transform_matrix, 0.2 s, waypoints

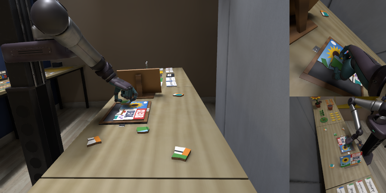R 366 33 31, 1 0 -100, 100 2 1, 24, tips 16 20 107, 16 73 108, 6 45 63, -10 42 56, -22 42 51. Base. Camera 580 -870 319, -13 95 -27, 99 11 -7
matrix: -0.023 1.000 0.007 0.366 1.000 0.023 0.002 0.033 0.002 0.007 -1.000 0.031; gripper: 0.024; thumb: 0.016 0.020 0.107; index: 0.016 0.073 0.108; middle: 0.006 0.045 0.063; ring: -0.010 0.042 0.056; little: -0.022 0.042 0.051
base: 0.000 0.000 0.000

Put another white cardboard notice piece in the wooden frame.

matrix: -0.011 1.000 0.005 0.325 1.000 0.011 0.001 0.066 0.001 0.005 -1.000 0.027; gripper: 0.008; thumb: 0.017 0.028 0.105; index: 0.017 0.065 0.105; little: -0.021 0.042 0.051
